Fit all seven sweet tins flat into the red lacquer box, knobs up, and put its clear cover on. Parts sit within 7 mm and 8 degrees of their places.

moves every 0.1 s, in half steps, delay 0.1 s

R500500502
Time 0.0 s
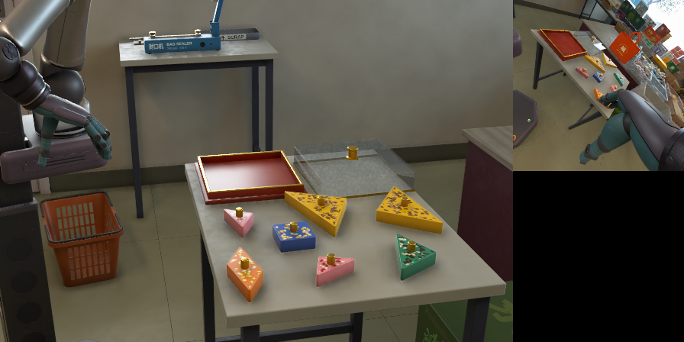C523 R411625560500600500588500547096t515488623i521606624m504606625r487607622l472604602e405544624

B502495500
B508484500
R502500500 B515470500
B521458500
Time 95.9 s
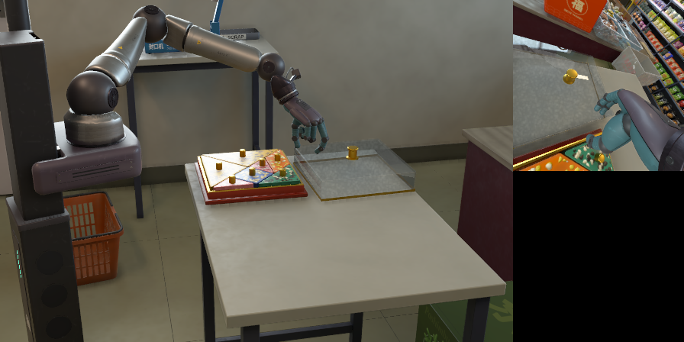C523 R536671695498600500588502452048t515515624i524578625m507578625r490540566l479539560e428595722

R606498538500488498500e584542474
R600502536500488498500e581544470
R586504532500490498500e571536469
R567506524502490498500e556530472
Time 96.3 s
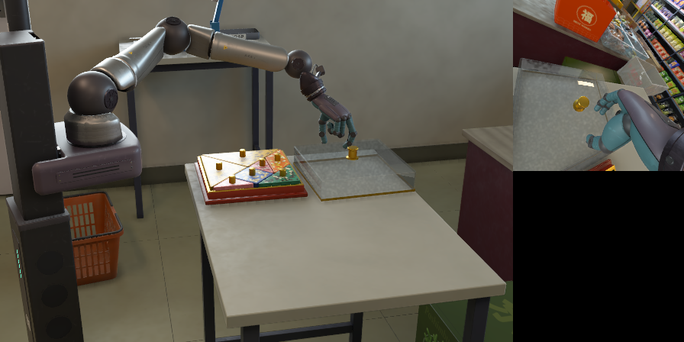C523 R556671702499600500591501458048t515515624i524578625m507578625r490540566l479539560e443602718

R542506514e538520480
R525506508e523512486
R510502503500498498500e511504493
Re506504497
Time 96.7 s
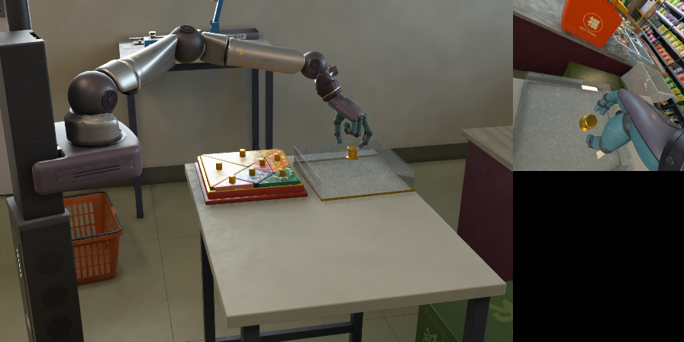C523 R565672706499600500593501462048t515515624i524578625m507578625r490540566l479539560e451606714

R500498498
hold
hold
R500516496
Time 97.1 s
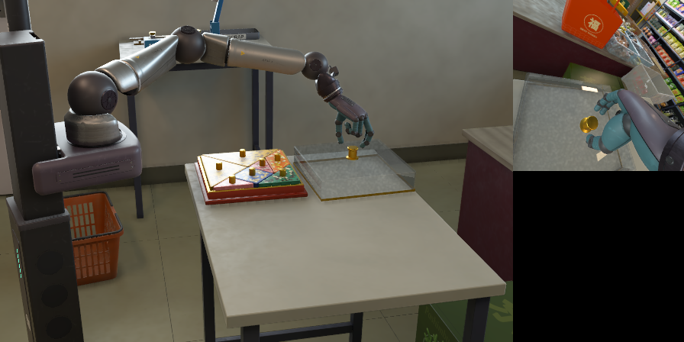C523 R566672706500600500593500463048t515515624i524578625m507578625r490540566l479539560e451606714

R500532496
R498538496502500500500
R498530498
R498516498
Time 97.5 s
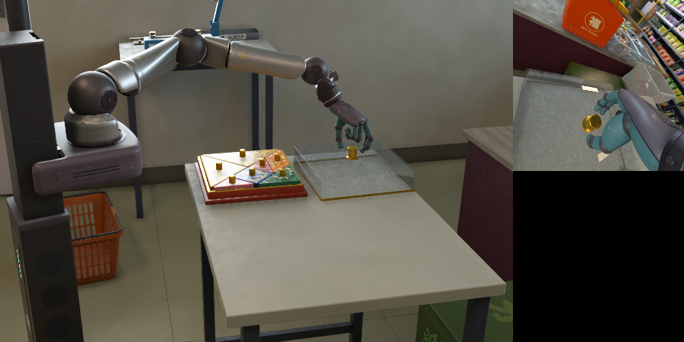C523 R566677706500600500593500463048t515515624i524578625m507578625r490540566l479539560e452608714

R498508498
hold
hold
hold
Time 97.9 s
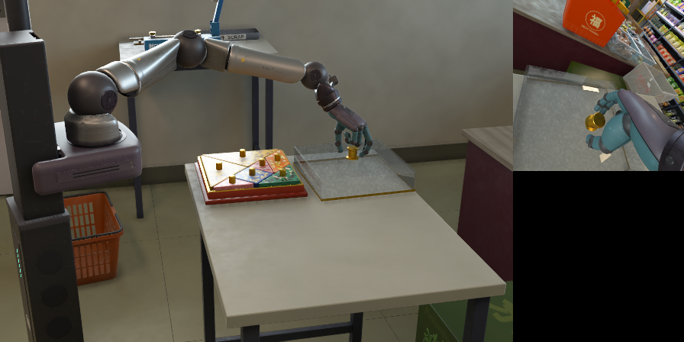C523 R566679706500600501593500463048t515515624i524578625m507578625r490540566l479539560e452609714

Rt501508500i497494500m497493500
Rt500510501i499496501m497495501
Rt500511501i500490499m498491498
Rt501512500i501490498m500491497
Rt502513499i500490498m500491497
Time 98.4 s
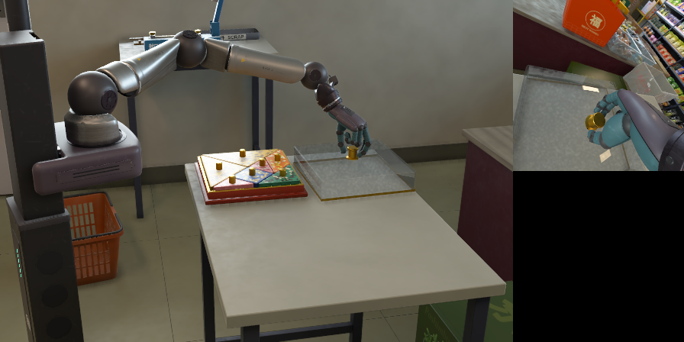C523 R566679706500600500593500463030t515525625i523571625m504571625r490540566l479539560e452609714

Rt502514499i499491498m500491497
Rt502513498i499491497m500492497
Rt501516496m500491496
Rt501518495
Rt500518495
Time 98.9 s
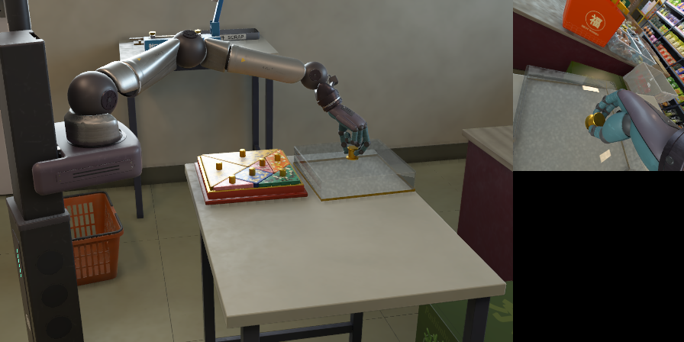C523 R566679706500600501593500463016t517533626i523565624m503563622r490540566l479539560e452609714

Rt499519495
hold
Rt498519494
R500496496
R500486496
R498470496
R490448497
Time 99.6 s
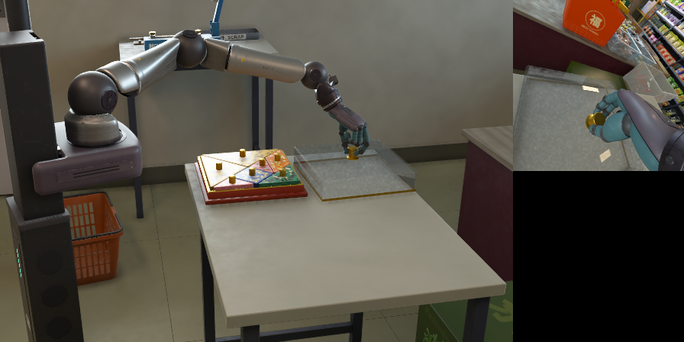C523 R566679706500600500593500463016t515534626i523567624m503564623r490540566l479539560e452609714

R476428496e471464511
R451410495500502500500e450448519
R427404493
R407410491500504500500
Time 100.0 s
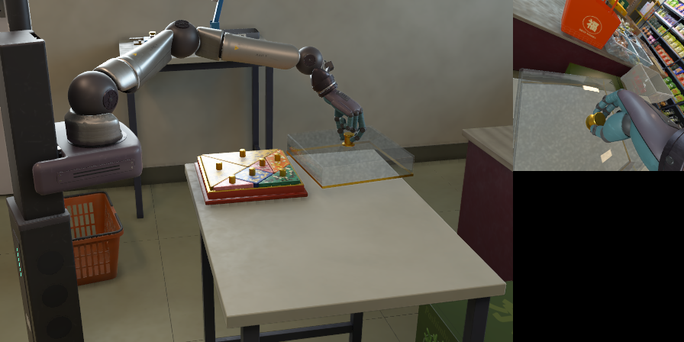C523 R560666706500600501593500462016t514535626i523566624m503565623r490540566l479539560e447603716

R396424488
R390444489
R390462489498502500500e397462520
R388480489498504500500e397476518
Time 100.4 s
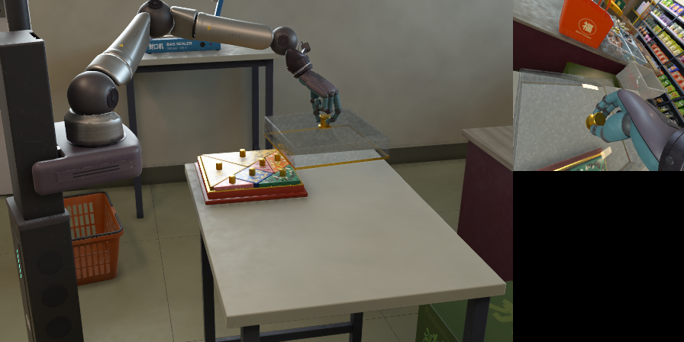C523 R542654704500600501592500461016t514535626i523566624m503565623r490540566l479539560e430590720

R390492489e397484516
R390502489500504500500
R390512489
R388522489500504500500
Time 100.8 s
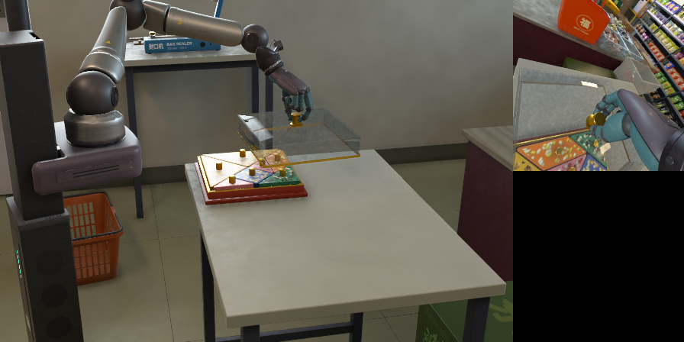C523 R523653703501600500591499459016t514535625i523566624m503565623r490540566l479539560e412585722

R390528489
R395534490498504500500e405514499
R401540490e409522499
R415544492
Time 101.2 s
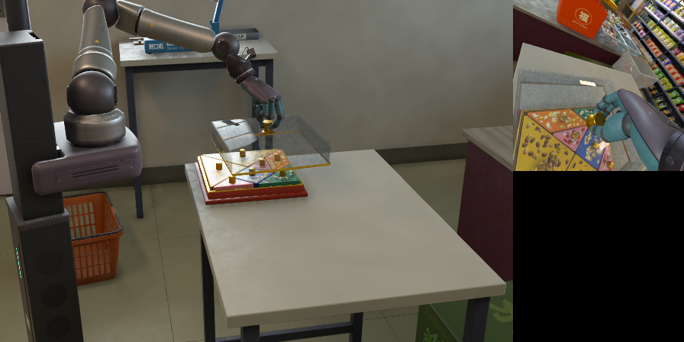C523 R504659701501600500590499457016t514535625i523566624m503565623r490540566l479539560e394584722

R433542493500502500500
R455532494
R475520494500502500500
hold
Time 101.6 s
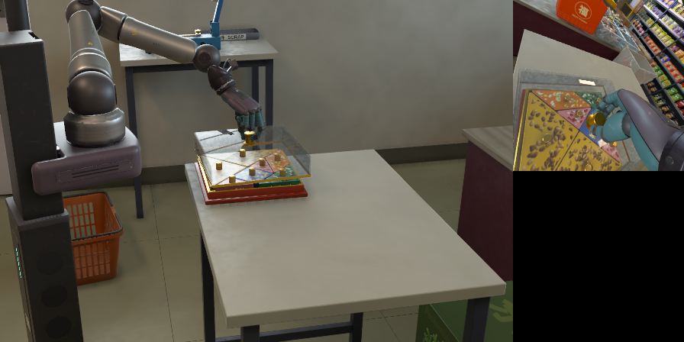C523 R493666701501600500590499456016t514535625i523566624m503565623r490540566l479539560e383588721

hold
hold
hold
R498498498500504500500
R500504498500510500500
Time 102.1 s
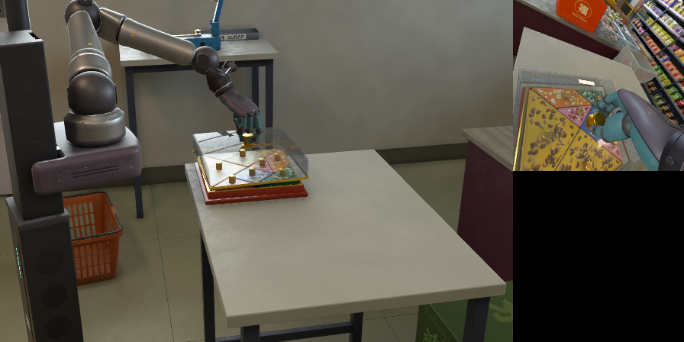C523 R492667700501600500590499455016t514535625i523566624m503565623r490540566l479539560e382589721

R500508500500512500500
R500510498
R500508498500504500500
R498508498
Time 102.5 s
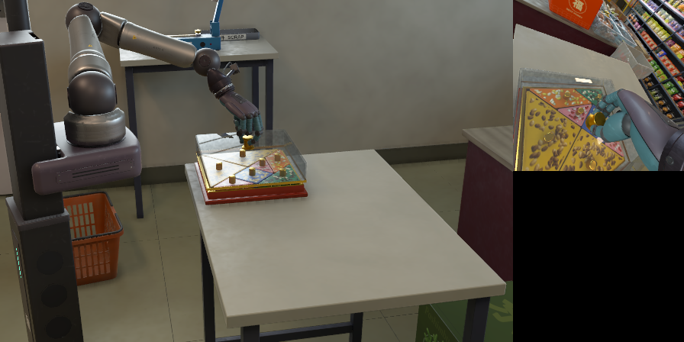C523 R492669701501600500587499450016t514535625i523566624m503565623r490540566l479539560e382592723

R500508498
R500510498
R500510496
R498510496
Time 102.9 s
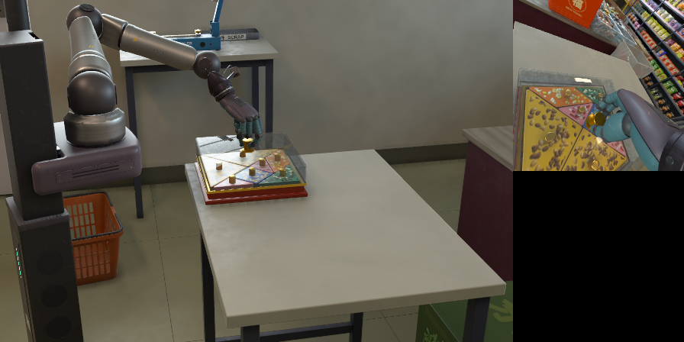C523 R492671701501600499587499450016t513535625i523566624m503565623r490540566l479539560e382593723

R498508496
R500508498
R500508498
R500510498
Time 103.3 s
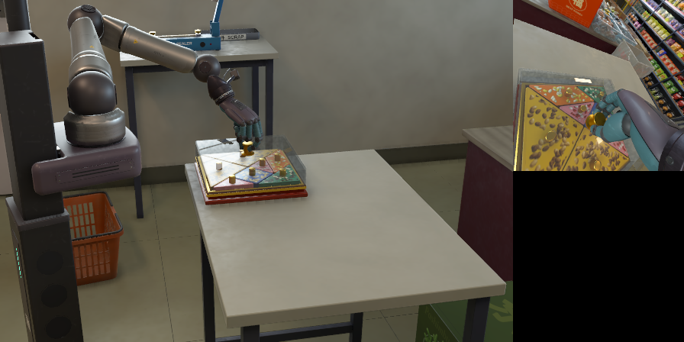C523 R492674701501600499587499450016t513535625i523566624m503565623r490540566l479539560e383594724

R498510498
R498510498
R500506498
R500502496
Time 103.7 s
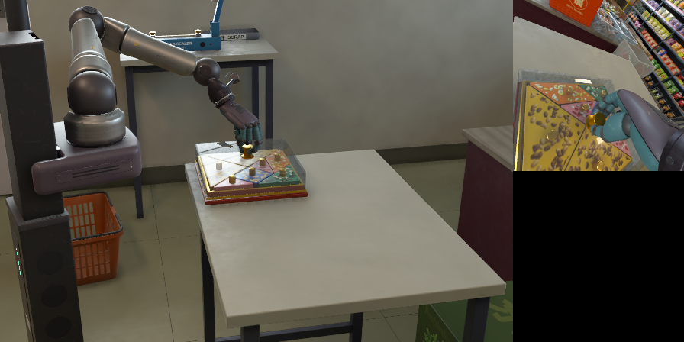C523 R492676701501600499587499450016t513535625i523566624m503565623r490540566l479539560e383595724

hold
hold
Rt497491500i500506500m500505499
Rt498489500i499505500
Rt499489500i499504499m501505499
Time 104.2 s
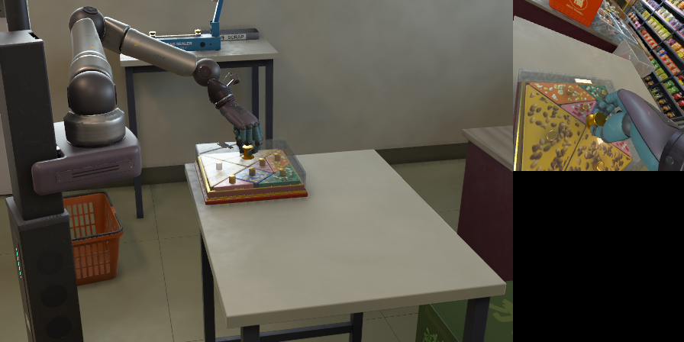C523 R492676701501600499587499450020t513533625i523568624m503567622r490540566l479539560e383595724

R500500498t498487500i499506500m501505500
Rt497489499i500509501m501508502
Ri500509501m500509502
Rt498497499m500507502
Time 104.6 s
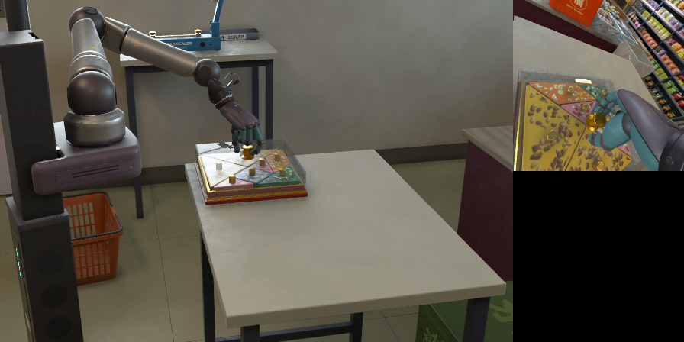C523 R492676701501600499587499450043t510518625i522577624m504575623r490540566l479539560e384595724

Ri499503501m500504502
Rt500501499
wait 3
R498488498
R498472498
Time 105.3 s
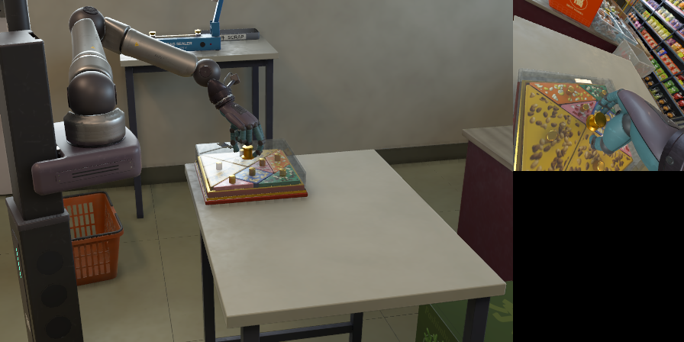C523 R492676701501600499587499450049t509517624i521582625m504580625r490540566l479539560e384595724

R500450496e485488493
R500434496
R495416494
R487404491
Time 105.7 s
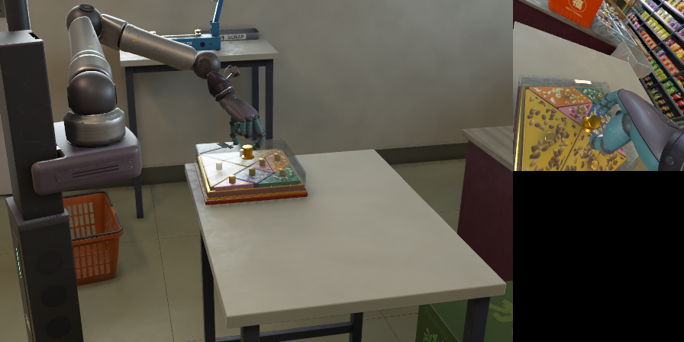C523 R492669701501600499587499450049t509517624i521582625m504580625r490540566l479539560e382593723

R476398484
R468402477e455466470
R465418475
R467436475
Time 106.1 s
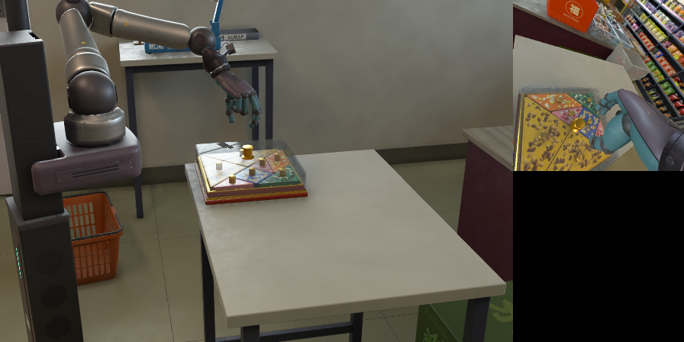C523 R489652699501600500587499450049t509517624i521582625m504580625r490540566l479539560e376586718

R474458480
R483474488
R491488493
hold
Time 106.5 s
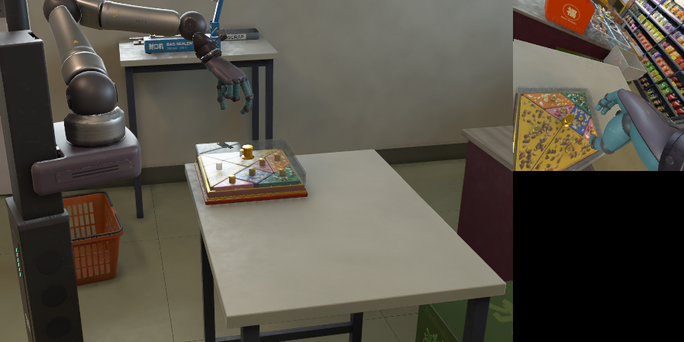C523 R484643695501600500587499450049t509517624i521582625m504580625r490540566l479539560e370583715

hold
hold
hold
hold
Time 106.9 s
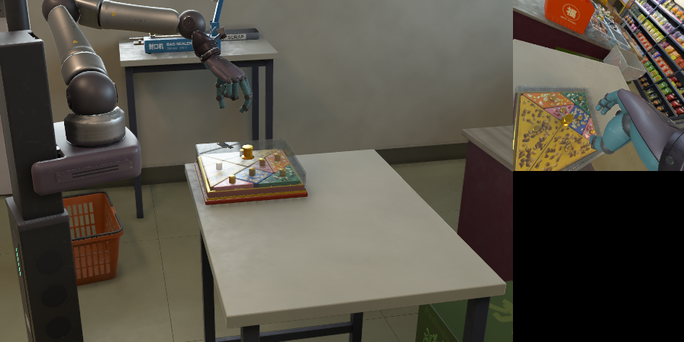C523 R483643695501600499587499450049t509517624i521582625m504580625r490540566l479539560e370582714

hold
hold
hold
hold
